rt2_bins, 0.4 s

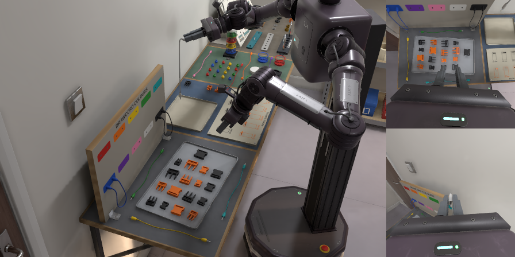R 540 -146 461, 96 7 -28, 7 -100 -1, 10. L 464 198 280, 40 -29 -87, -59 -81 -1, 24. Base. Camera 742 1422 1276, -11 -77 -63, -99 14 0

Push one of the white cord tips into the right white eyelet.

0 127 130 129 127 128 128 255 128 130 128 128 128 128 199 131 198 98
